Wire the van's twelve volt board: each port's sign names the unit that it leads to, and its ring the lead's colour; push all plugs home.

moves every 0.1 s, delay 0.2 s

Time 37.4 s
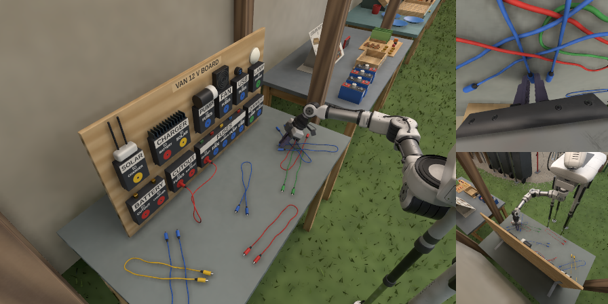C543 R567740513450586497506500400011e667676460

Re499535494
Re496536493
Re493535493
Re490534492
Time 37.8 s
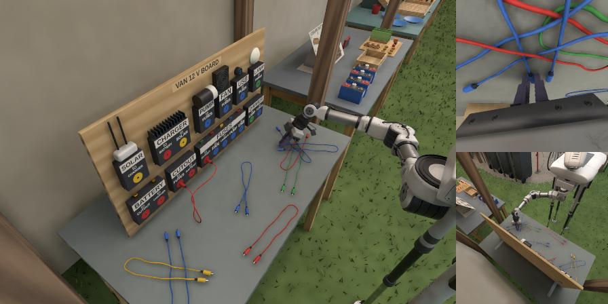C543 R567740513450586497506500400012e667690458

R500500501e488533491
R500499501e486530491
R500490500e490517495
R500476500500501500500
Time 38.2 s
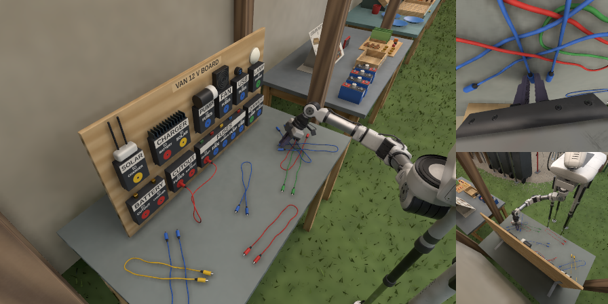C543 R567740513450586497506500400012e662703454

R505460499500502501500
R511447499500503502500
R518441498500504504500e517479504
R522439498500504505500e520478503
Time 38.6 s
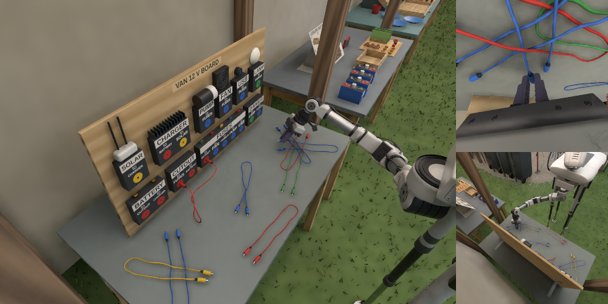C543 R569728513449586498503500400012e663701455

R524439498500504505500e520479501
R524439498500504505500e517479501
R525438498500504505500e515478501
R525438498500504505500e514476501
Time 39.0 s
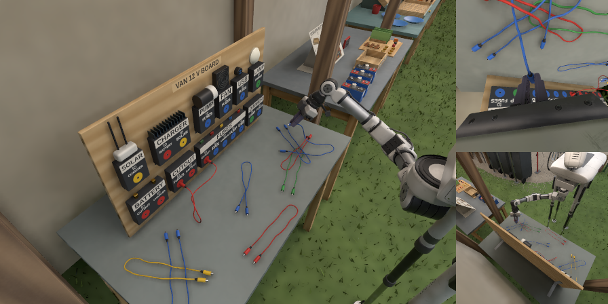C543 R578701512443582502497500400012e671691456

R525439498500504505500e513473501
R524439498500504505500e511471501
R524439499500504505500e511469500
R524439499500504505500
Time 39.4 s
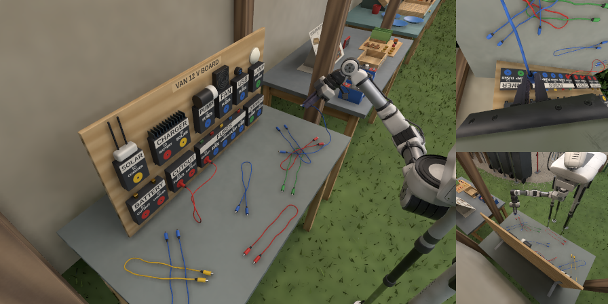C543 R589674511438578506491500400012e677680456

R524439499500504505500
R525438498501504505500
R525438498501504505500e507464496
R525439499501504505500e506461495
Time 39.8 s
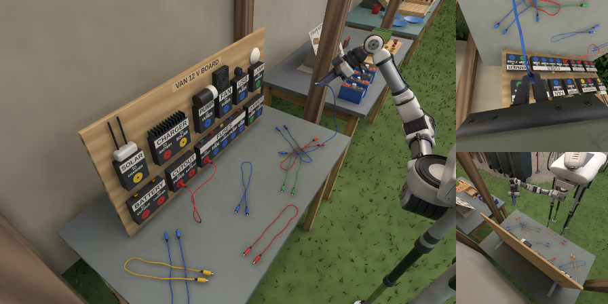C543 R600648511432573510485500401012e680667455

R524439499501504505500e503461494
R524440499501504504500e500461493
R522444498501504504500e498462493
R519451498501504503500e497464492
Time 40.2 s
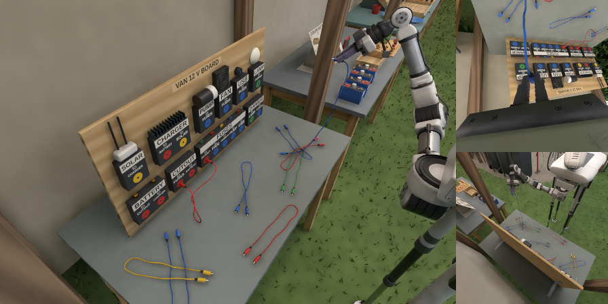C543 R611621510428568515479500402012e681650453

R517457501501504502500
R516459504500503501500
R512466517500505500500
R506475533500508499500
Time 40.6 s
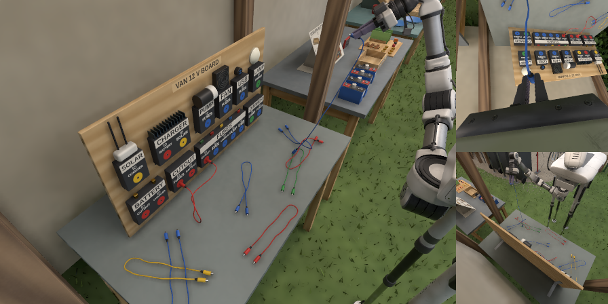C543 R619600510427565520474500404012e678634449

R494502531499509497500
R481533517499509495500
R475553502499507494500
R474558489498505495500
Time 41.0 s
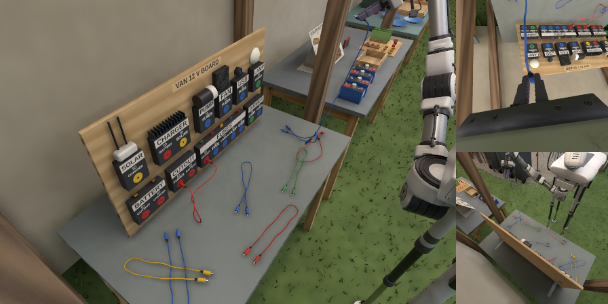C543 R619595520431567526464499407012e672629450

R473559482497504495500e518546508
R472559480497503495500e514541505
R472558480497503495500e511538503
R473558480497503495500e508535502
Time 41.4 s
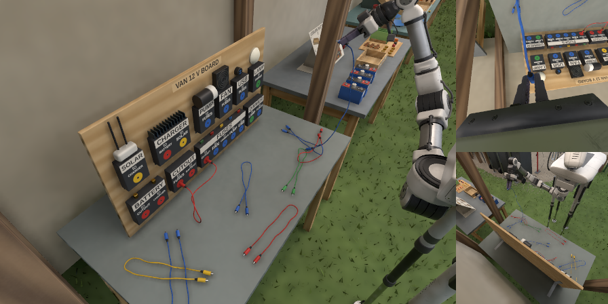C543 R608620515439573530456500410012e680649454

R473558480497503495500e506533501
R473558480498503496500
R472557481498503496500
R471556482497503496500
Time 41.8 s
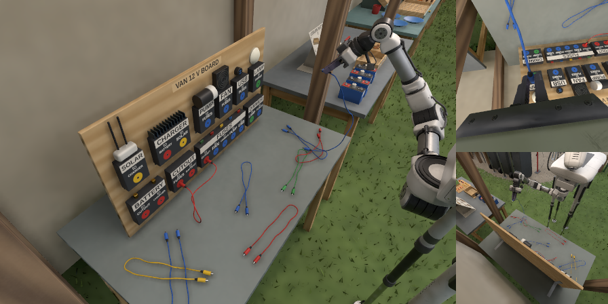C543 R596645507445578530452500412012e682664454

R470556483497504495500e492521503
R469556484498503496500e490520503
R468555485498503496500e487521504
R466555487497503497500e482521505
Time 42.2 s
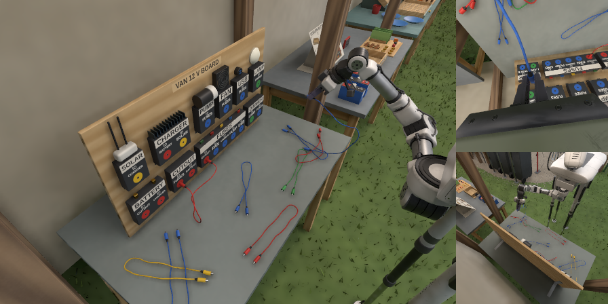C543 R583669499452583530447500415012e679674456

R463553491498503497500e476521506
R460551495498502497500e469526506
R456547501e465524506
R451542507e462516506
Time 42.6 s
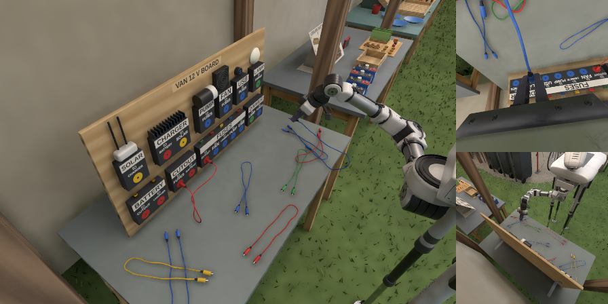C543 R567693495457586529444500417012e668684458

R449536514500501500500e459509506
R449531518500502500500e456505505
R456523521501503500500e460502503
R464515521501503501500e466498502
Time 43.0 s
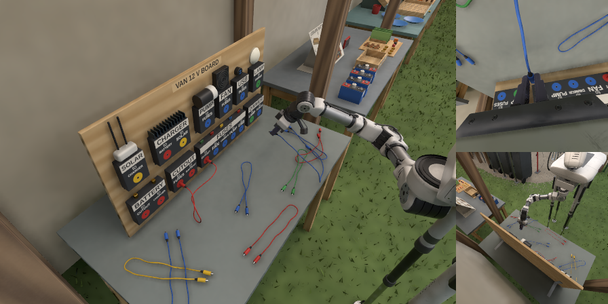C543 R546711499459587528443499418012e650689461

R477507516
R489502509
R496499504501501500500
hold
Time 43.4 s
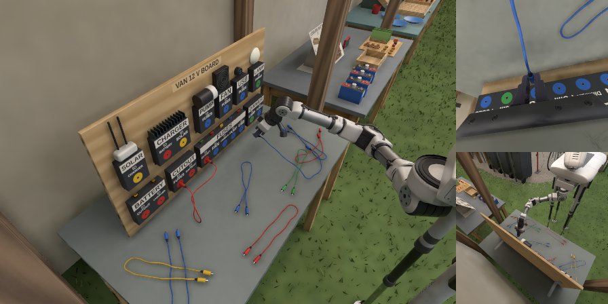C543 R533717506460587529440500420012e640688462

hold
hold
hold
R494500506502500503500
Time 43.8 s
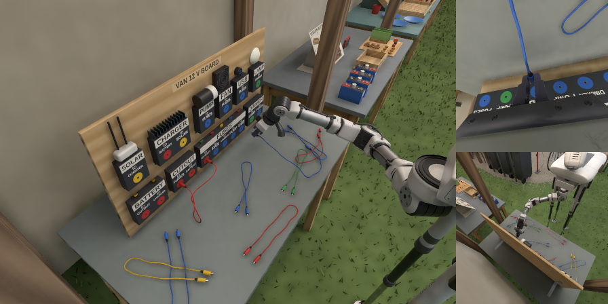C543 R533717507460587530440500420012e639688462

R487501512503501506500
R484501513
R484500512
R487499509501500500500
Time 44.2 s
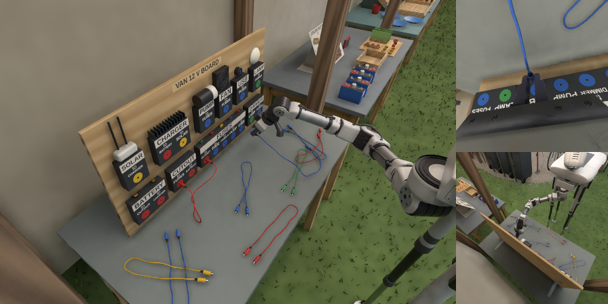C543 R529717510456584533439499421012e636689462

R490500507
R493500506
R493499505
R494500505
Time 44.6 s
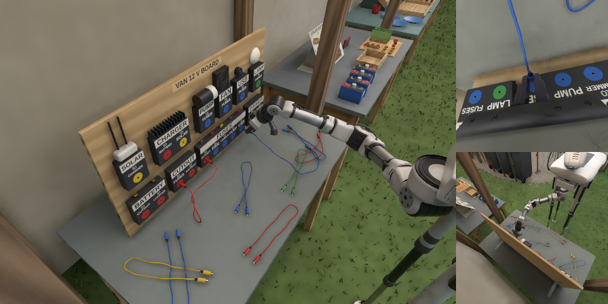C543 R524717514456583534439500421012e631688461

R493500504
R493501504
R493501505e494496499
R493500506e493494500
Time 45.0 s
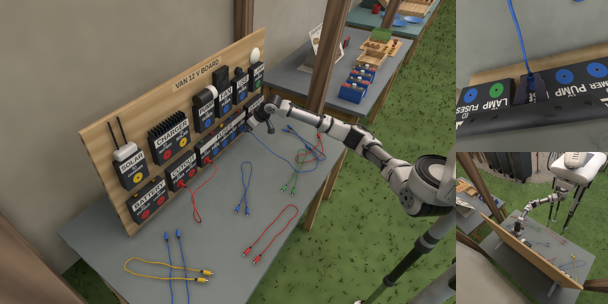C543 R521717516456584533439500421012e627687461

R492501506
R493501505
R495500504501500502500
hold
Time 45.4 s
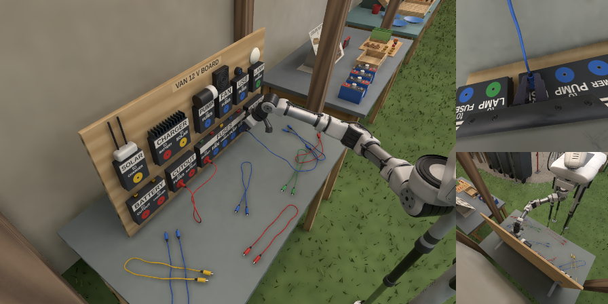C543 R520717517457584533439500421012e625685461

hold
R498500502501500501500
R500500501500500501517
R500499500
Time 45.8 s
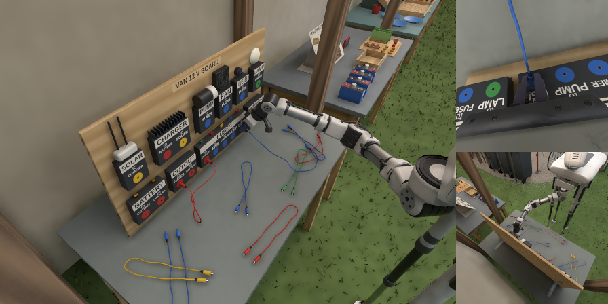C543 R520717517457584532439500421012e626685461

hold
R500499500500500500500
hold
hold
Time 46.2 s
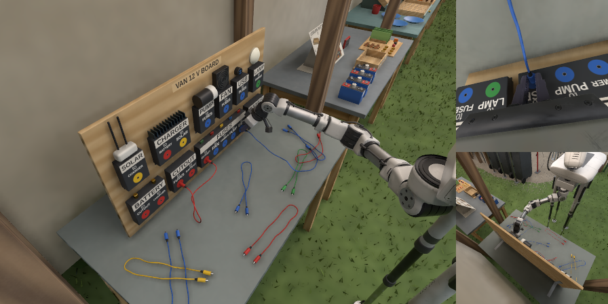C543 R520717517457584532439499421029e626685461

R502499500500500500491
R509489495500501500500
R519479488500503500500
R535481479500508500500e535501504
